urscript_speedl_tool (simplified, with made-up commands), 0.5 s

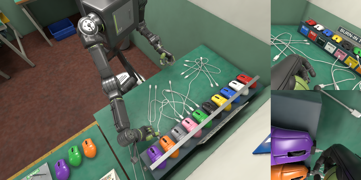R 97 750 135, 97 16 17, -19 96 19, 0, tips 12 35 107, 19 52 109, 6 45 63, -11 43 55, -22 42 51. L 188 760 607, -7 47 -88, -100 0 8, 10, tips 17 -29 106, 17 -65 108, 6 -43 74, -10 -40 66, -21 -39 59. Base. Camera 855, -5 87 48, 100 5 0

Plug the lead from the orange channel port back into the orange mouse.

right: speedl(in_tool([-0.037, 0.015, -0.017, 0.00, 0.00, 0.00]), a=5)
right: rq_move(255)
right: set_thumb([-0.001, -0.026, 0.017])
right: set_index([-0.006, 0.023, 0.024])
right: set_middle([0.000, 0.000, -0.002])
right: set_ring([0.000, 0.000, 0.000])
right: set_little([0.000, 0.000, 0.000])
left: speedl(in_tool([0.000, 0.000, 0.001, 0.00, 0.00, 0.00]), a=5)
left: rq_move(229)
left: set_thumb([0.000, 0.000, 0.000])
left: set_index([0.000, 0.000, 0.000])
left: set_middle([0.000, 0.000, 0.000])
left: set_ring([0.000, 0.000, 0.000])
left: set_little([0.000, 0.000, 0.000])
set_base([0.000, 0.000, 0.000])
